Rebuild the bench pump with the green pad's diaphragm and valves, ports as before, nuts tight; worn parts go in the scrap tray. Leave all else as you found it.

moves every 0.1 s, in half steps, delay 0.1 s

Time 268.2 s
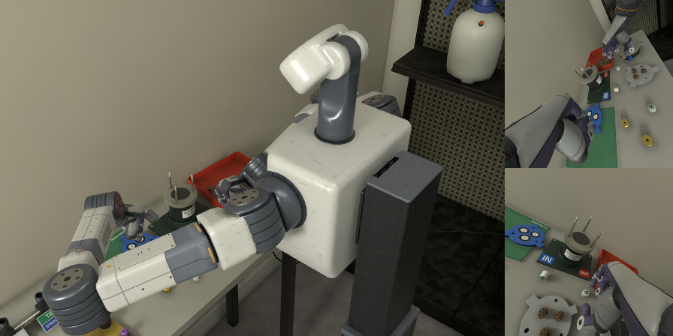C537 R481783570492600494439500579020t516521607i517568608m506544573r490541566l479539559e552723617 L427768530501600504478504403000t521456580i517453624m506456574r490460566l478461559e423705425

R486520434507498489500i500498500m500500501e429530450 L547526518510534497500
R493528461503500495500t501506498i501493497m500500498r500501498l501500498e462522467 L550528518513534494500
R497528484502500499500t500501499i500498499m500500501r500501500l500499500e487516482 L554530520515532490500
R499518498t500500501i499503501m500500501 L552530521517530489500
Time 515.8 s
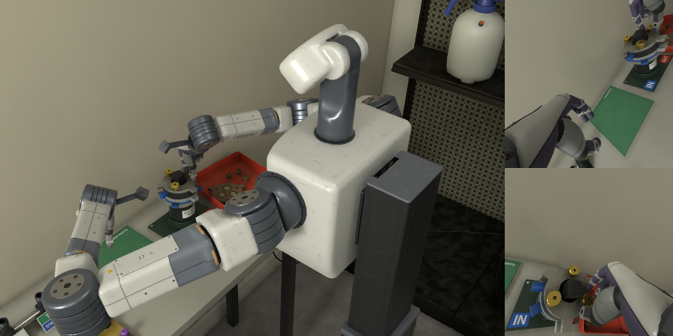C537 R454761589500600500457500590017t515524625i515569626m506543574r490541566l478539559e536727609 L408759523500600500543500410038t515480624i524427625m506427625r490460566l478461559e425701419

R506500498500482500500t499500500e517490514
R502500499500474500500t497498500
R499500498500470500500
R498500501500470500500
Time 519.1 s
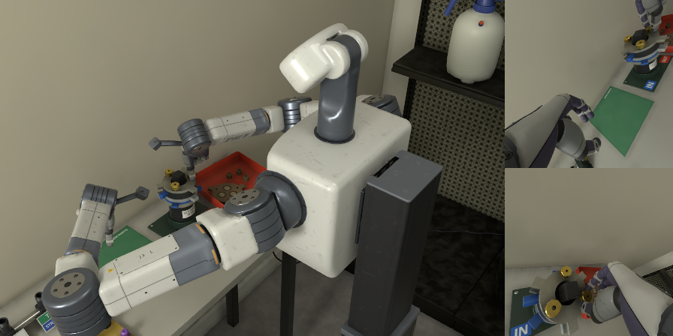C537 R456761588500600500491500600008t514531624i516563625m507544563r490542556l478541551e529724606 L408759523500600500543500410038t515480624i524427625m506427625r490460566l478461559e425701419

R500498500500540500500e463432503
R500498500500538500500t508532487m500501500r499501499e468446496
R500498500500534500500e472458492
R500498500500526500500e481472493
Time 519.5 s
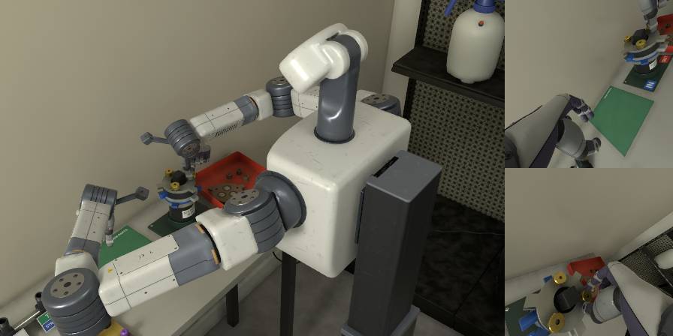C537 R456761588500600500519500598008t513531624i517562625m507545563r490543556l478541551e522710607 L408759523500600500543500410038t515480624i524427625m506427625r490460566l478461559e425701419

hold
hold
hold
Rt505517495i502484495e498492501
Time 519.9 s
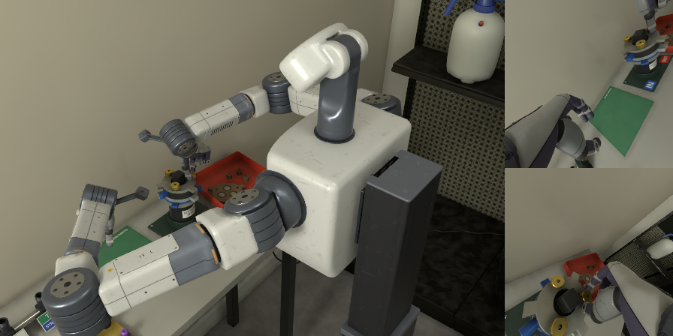C537 R456761588500600500527500596008t513530624i517562625m507545563r489543556l478541551e519706606 L408759523500600500543500410038t515480624i524427625m506427625r490460566l478461559e425701419

Rt500501500i500499500
Rt500498500i500502500e496484501
R500500500t500496500i500504500
Rt501495499i499505499m500499503r500499502l500499501e496482501
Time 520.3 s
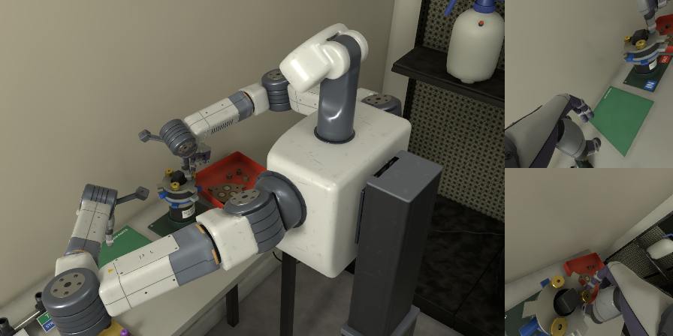C537 R456761588500600501527499596012t513528625i517565626m507545563r489543556l478541551e519704606 L408759523500600500543500410038t515480624i524427625m506427625r490460566l478461559e425701419

R500500500499500498500t502496500m500499506r501497503l501498505
R500498500t502498500i499502500r500498506l500499504
Rt501500500i499500500m500500506r500499504
Rm500500505l501499504
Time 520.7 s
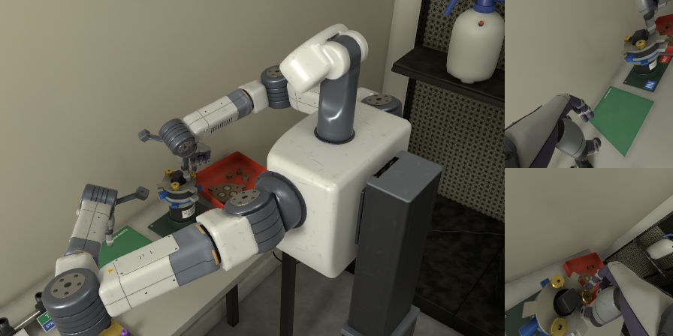C537 R456761588500600500527500596018t514524624i516569625m507544568r490540560l478540555e518702606 L408759523500600500543500410038t515480624i524427625m506427625r490460566l478461559e425701419

Rt500501500m500499504r500500502l501499504
Rm500500502r500500502l501499504
R500500500500492500500m500500502r500500502e500484503
R500500500500484500500r500500502e504476507
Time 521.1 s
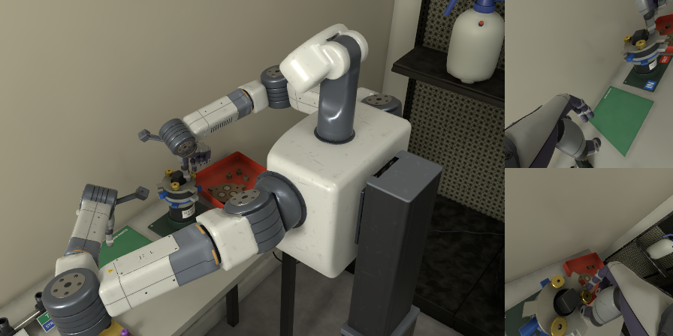C537 R456761588500600500526500596017t515525624i515569625m507544573r490540563l479539559e518702606 L408759523500600500543500410038t515480624i524427625m506427625r490460566l478461559e425701419

R500500500500476500500r500500502e508466512
R500500500500470500500r500500502e508460512
R501500502500466500500e512458514
R501500502500464500500
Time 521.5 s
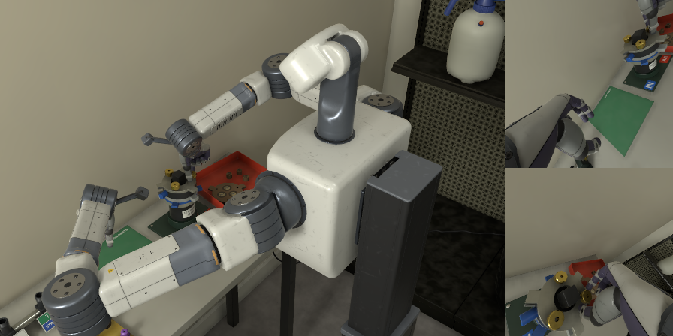C537 R455761588500600500507500600017t515525624i515569625m507544574r490540566l479539560e519695608 L408759523500600500543500410038t515480624i524427625m506427625r490460566l478461559e425701419

R500500500500464500500
R500500500500464500500
R500500500500464500500e521484516
R500500500498466501500
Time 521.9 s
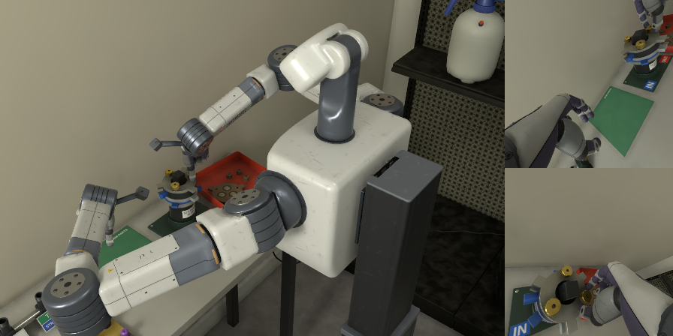C537 R456761588500600501480500598017t515525624i515569625m507544574r490540566l479539560e523691612 L408759523500600500543500410038t515480624i524427625m506427625r490460566l478461559e425701419

R500500500498466501500e530500519
R500500500500466500500
R500500500500466500500
R500500500500464500500
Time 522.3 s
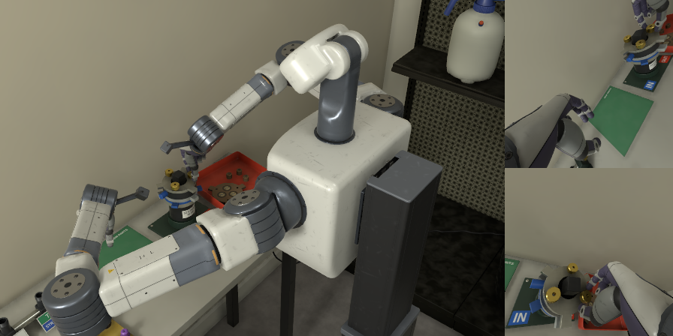C537 R455761588500600500456500590017t515525624i515569625m507544574r490540566l479539560e529690615 L408759523500600500543500410038t515480624i524427625m506427625r490460566l478461559e425701419

R501500502500464500500
R500500500500466500500
R500500500500470500500
R500500500500476500500
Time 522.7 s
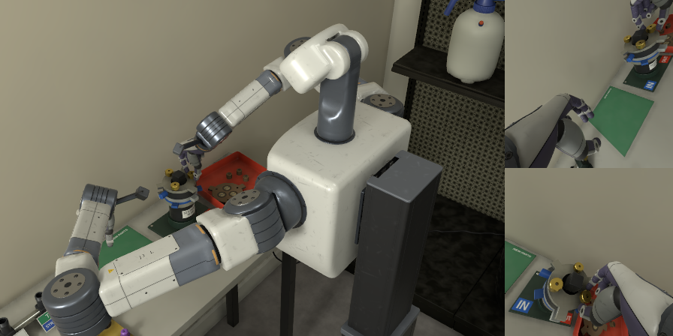C537 R456761588500600501434500575017t515525624i515569625m507544574r490540566l479539560e535689618 L408759523500600500543500410038t515480624i524427625m506427625r490460566l478461559e425701419

R500500500498482501500
R500500500498488501500
hold
R500500500
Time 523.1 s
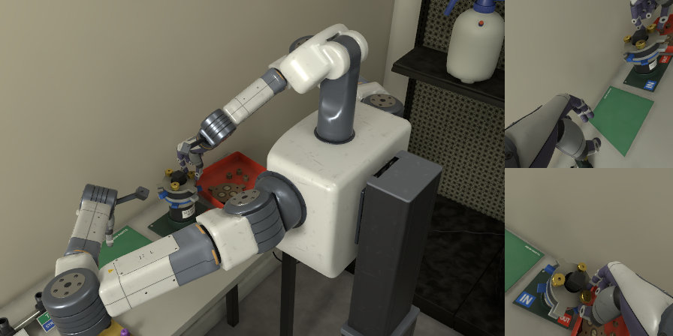C537 R456761588500600500425500567017t515525624i515569625m507544574r490540566l479539560e538688620 L408759523500600500543500410038t515480624i524427625m506427625r490460566l478461559e425701419

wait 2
Rt500504500i500496500
hold
Rt500504500i500496500
Rt500504500i500496500
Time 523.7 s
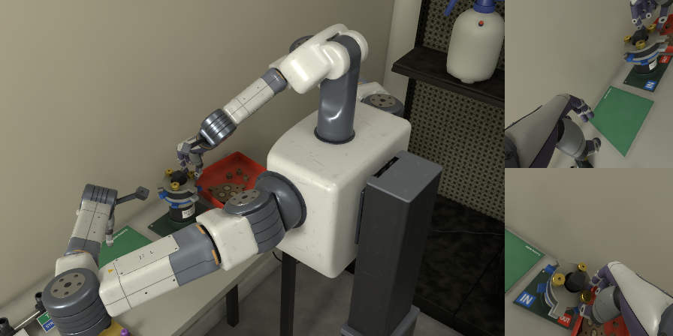C537 R456761588500600500425500567013t515527624i515566625m507544574r490540566l479539560e538688620 L408759523500600500543500410038t515480624i524427625m506427625r490460566l478461559e425701419

Rt500499500i500495500
Rt501510497i501490497m500500499r500500499l500501499
Rt503523492i504479491m500500497r500500497l501500497
Rt504532487i506471486l501500497
R500500500500506500500i505472487m500500497r500500497l501500497e493496498
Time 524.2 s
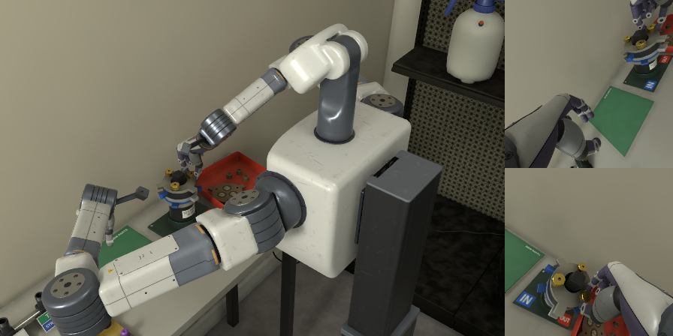C537 R456761588500600500425500567009t515529624i516562625m507544572r490540564l479539558e538688620 L408759523500600500543500410038t515480624i524427625m506427625r490460566l478461559e425701419

R500500500500520500500m500500497r500500497l501500497e481496493
R500500500502532499500m500500497
R500500500502538499500m500500497r500500497l500500498
R500500500500540500500
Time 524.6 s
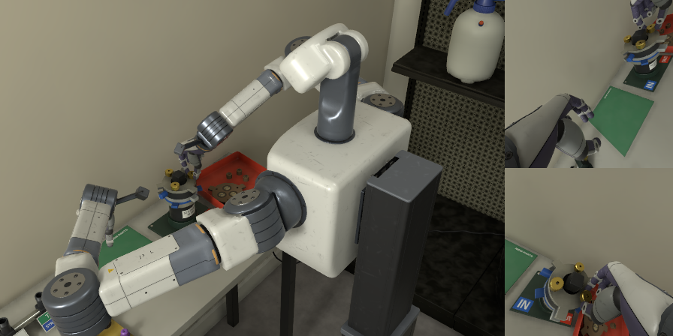C537 R455761588500600500437500578008t512530624i517562625m507544569r490540561l479539555e535688619 L408759523500600500543500410038t515480624i524427625m506427625r490460566l478461559e425701419

R501500502500538500500t507527489i503475489m500500497r500501497l500501498
R503500503500538500500t507524491i502478491m500500497l500501498
R501500502500540500500t508520494i501482494m500500497r500501498e468504480
R500500500500540500500i501481493m500500497r500501498l500501499
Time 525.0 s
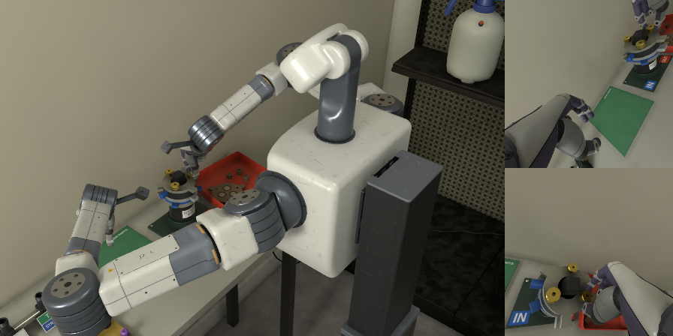C537 R456761588500600500463500593008t512530623i515562625m507544565r490541558l479540552e529691615 L408759523500600500543500410038t515480624i524427625m506427625r490460566l478461559e425701419

R499500498500538500500t509524492i504479492m500501498l500501499
R499500498500538500500t509527490i504476490r499501499l500501499
R500500500500540500500t510530488i505473488r499502499l500501499
R500500500499534498500t510531487
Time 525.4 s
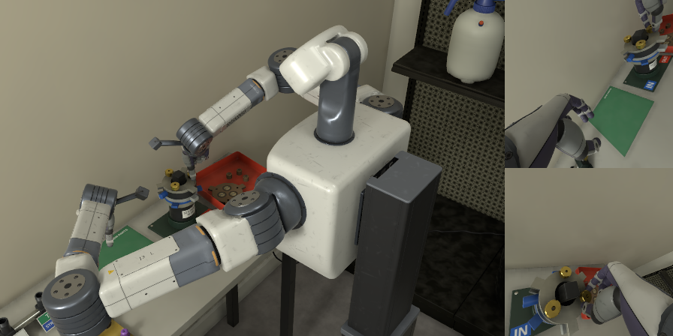C537 R456761588499600500491500600008t511530624i515562625m507545563r490542556l478541551e524693612 L408759523500600500543500410038t515480624i524427625m506427625r490460566l478461559e425701419

R500500500499524498500
R500500500502516499500t511531487e489500491
R499500498501514502500e485488489
R494500500500512500500
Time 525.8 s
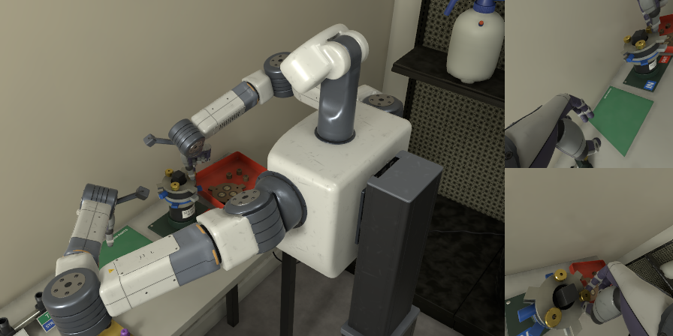C537 R456761588500600500508500600007t512531623i515562625m507545563r490543556l478542551e520695609 L408759523499600500543500410038t515480624i524427625m506427625r490460566l478461559e425701419

R493500501500512500500e487488490
R493500501500516500500
R496498501500524500500
R496500501498522501500t512529488
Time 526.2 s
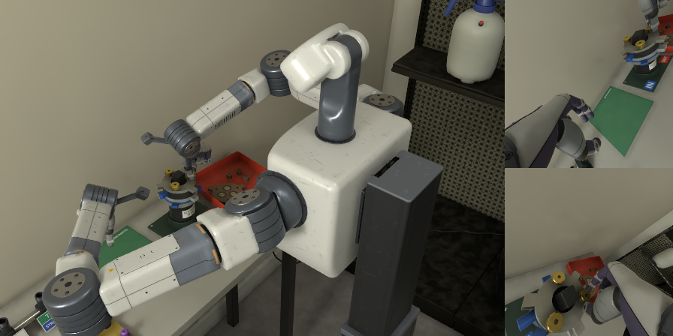C537 R456761588501600500519500598007t511532623i515562625m507545563r490543556l478542551e518692607 L408759523500600500543500410038t515480624i524427625m506427625r490460566l478461559e425701419

R493500501500512503500
hold
hold
R493500501500500500500t514529488
hold
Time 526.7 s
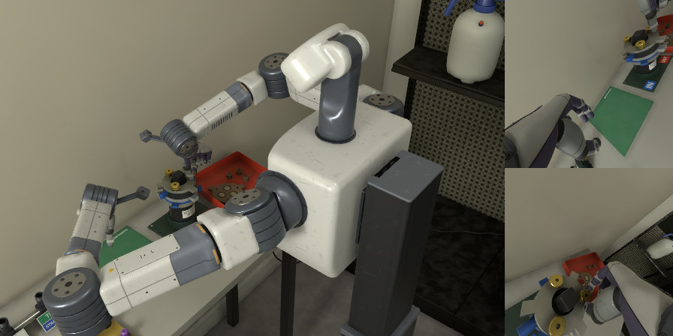C537 R456761588500600500527500596007t511532623i515562625m507545563r490543556l478542551e517694606 L408759523499600500543500410038t515480624i524427625m506427625r490460566l478461559e425701419

hold
R494498502t508515495i502486495
Rt499500500i500499500
Rt500498500i500502500
Rt501496500i500504500
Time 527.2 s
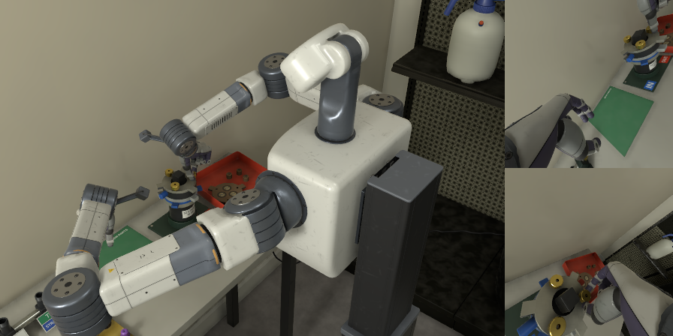C537 R456761588500600500527500596009t509530623i515563625m507545563r490543556l478542551e517694606 L408759523500600500543500410038t515480624i524427625m506427625r490460566l478461559e425701419

hold
Ri500502500
R500500500t501498500i500501500m500499502r500499501l500499501
Rt503498500m500499505r500499502
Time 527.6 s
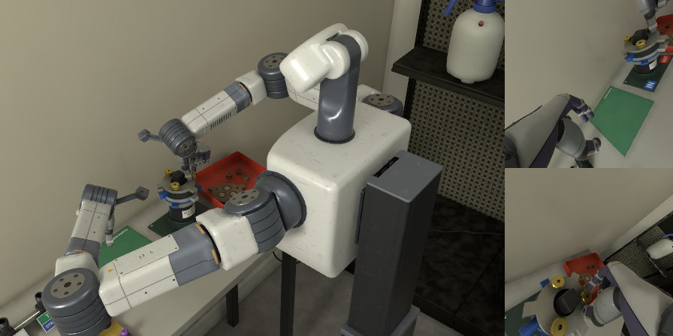C537 R456761588500600500527500596014t511527623i515567625m507545563r490543556l478542551e516694606 L408759523500600500543500410038t515480624i524427625m506427625r490460566l478461559e425701419

Rt503498501i500501500m500498507r500498506l500499504
Rt503499501m499499507r500499504l501497505
Rm499500505l501499506
R500500500500492500500m500501504r501498503
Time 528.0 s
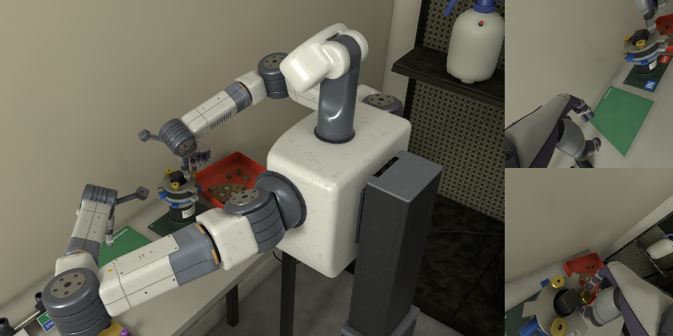C537 R456761588500600500527500596016t514525624i515568625m506543571r490541561l478539555e517694606 L408759523500600500543500410038t515480624i524427625m506427625r490460566l478461559e425701419

R500500500500484500500t501500500m500500502r500498503l500501503
R502500499500476500500m500500502r500499503e512488511
R502500499500470500500r500500502l501500501
R500498500500466500500
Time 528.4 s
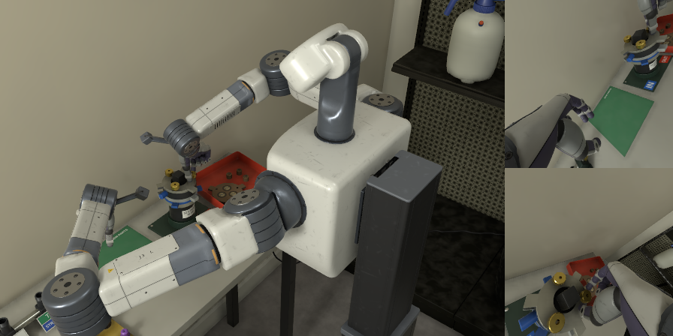C537 R456761588500600500514500599016t515525624i515568625m506543574r490539564l478540559e518692607 L408759523500600500543500410038t515480624i524427625m506427625r490460566l478461559e425701419

R500500500500464500500r500501501l501499501
R500500500500464500500r500501501e517482514
R500500500500464500500r500501501
R500500500500464500500
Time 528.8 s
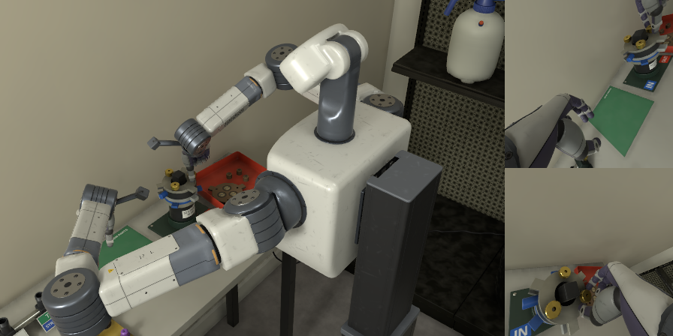C537 R456761588500600501487500599016t515525624i515568625m506543574r490540565l479539560e522689610 L408759523500600500543500410038t515480624i524427625m506427625r490460566l478461559e425701419

R500500500500466500500
R500500500500466500500
R501500502498466501500
R500500500498466501500
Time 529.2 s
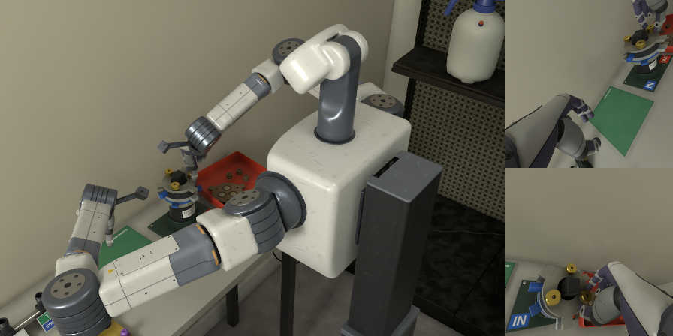C537 R456761588500600501462500592016t515525624i515568625m506543574r490540566l479539560e527687614 L408759523500600500543500410038t515480624i524427625m506427625r490460566l478461559e425701419

R500500500500464500500e526488515
R500500500500464500500
R500500500500466500500
R500500500500470500500
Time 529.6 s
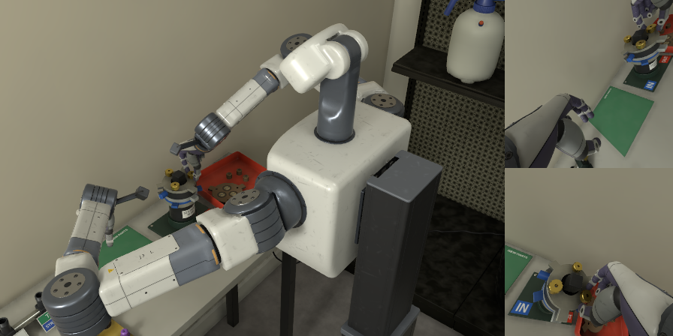C537 R456761588500600500439500579016t515525624i515568625m506543574r490540566l479539560e532686617 L408759523500600500543500410038t515480624i524427625m506427625r490460566l478461559e425701419

R500500500500476500500
R501500502500482500500
R500500500500488500500
hold
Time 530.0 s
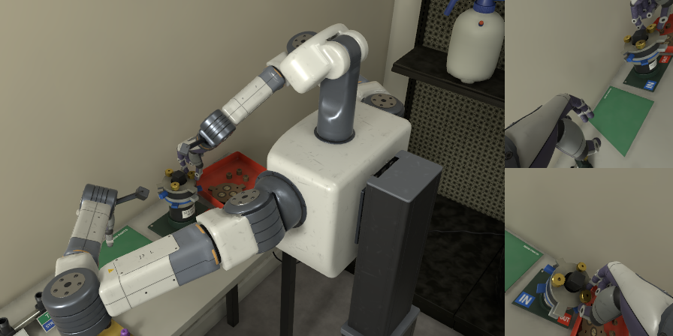C537 R456761588500600501426500567016t515525624i515568625m506543574r490540566l479539560e537685619 L408759523500600500543500410038t515480624i524427625m506427625r490460566l478461559e425701419

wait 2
Rt500505500i500497500
hold
Ri500497500
Rt500501500i500497500
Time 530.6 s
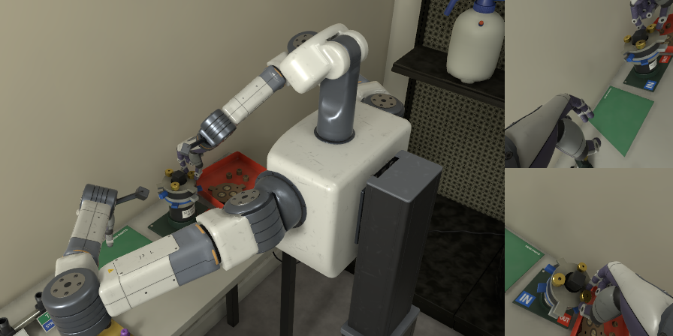C537 R456761588500600501426500567012t515528624i515566625m506543574r490540566l479539560e537685619 L408759523500600500543500410038t515480624i524427625m506427625r490460566l478461559e425701419

Rt500499500i500497500
Rt500500499i500501500
Rt501512497i501490497m500501499r500500499l500500498
Rt502524492i503479492m500500497r500500497l500500497
Rt503532487i505471487l501500497
R500500500t503530488m500500497r500500497l501501497
